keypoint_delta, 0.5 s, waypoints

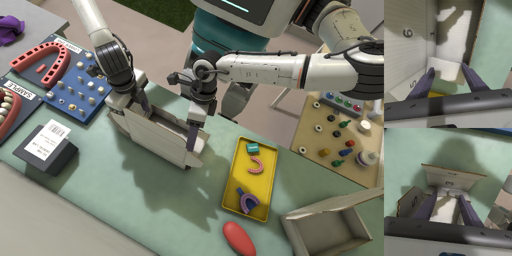R -114 649 323, 12 99 -6, 45 0 89, 59. L 59 634 247, -6 94 -33, 21 33 92, 74. Camera 1541, 8 91 40, 100 -9 0

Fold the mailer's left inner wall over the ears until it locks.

R498503497498500496502500504 L499505497499501502500496494
